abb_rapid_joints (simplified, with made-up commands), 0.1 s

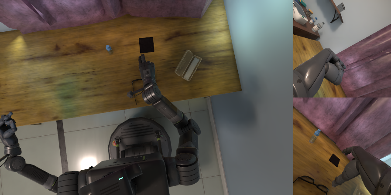R joints 21 17 -30 119 -6 -77 29, 503 -127 150, 36 -6 -93, 93 9 36, 96, tips 15 -12 123, 24 105 124, 6 106 125, -10 40 67, -21 39 60. L joints -18 20 60 124 88 -44 55, 340 486 343, 81 -57 14, -58 -81 4, 0, tips 21 -44 80, 18 -46 124, 6 -44 74, -10 -40 66, -22 -39 60. Torso joints 311. Base. Camera 227 -110 1313, 10 0 -100, -15 -99 -1
T_ROB_R: MoveAbsJ [21.1,17.0,-29.9,118.7,-6.3,-77.4,28.9], v10, fine, tool0;
T_ROB_R: g_MoveTo 96.0;
T_ROB_R: Set_thumb [15.1,-12.3,123.0];
T_ROB_R: Set_index [24.0,105.4,124.4];
T_ROB_R: Set_middle [6.1,106.3,125.3];
T_ROB_R: Set_ring [-9.6,40.3,66.7];
T_ROB_R: Set_little [-21.0,39.5,59.6];
T_ROB_L: MoveAbsJ [-17.9,19.5,59.7,124.1,88.4,-44.4,54.8], v10, fine, tool0;
T_ROB_L: g_MoveTo 0.0;
T_ROB_L: Set_thumb [20.9,-44.0,80.2];
T_ROB_L: Set_index [17.7,-46.2,124.0];
T_ROB_L: Set_middle [6.3,-43.8,74.1];
T_ROB_L: Set_ring [-10.2,-40.0,66.0];
T_ROB_L: Set_little [-22.0,-38.5,60.1];
Set_torso [311.2];
Set_base [0.0,0.0,0.0];

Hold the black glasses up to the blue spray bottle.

T_ROB_R: MoveAbsJ [20.8,16.1,-31.3,119.6,-4.4,-84.2,32.9], v200, fine, tool0;
T_ROB_R: Set_thumb [14.9,-12.0,123.1];
T_ROB_R: Set_index [24.1,105.4,124.3];
T_ROB_R: Set_middle [5.9,106.3,125.3];
T_ROB_R: Set_ring [-9.9,39.6,66.5];
T_ROB_R: Set_little [-20.8,39.5,59.6];
T_ROB_L: Set_thumb [20.9,-44.1,79.9];
T_ROB_L: Set_index [17.4,-47.5,125.0];
T_ROB_L: Set_middle [5.7,-44.1,74.4];
T_ROB_L: Set_ring [-10.2,-40.0,65.8];
T_ROB_L: Set_little [-21.9,-38.5,60.1];
Set_base [-0.2,-0.2,0.0];
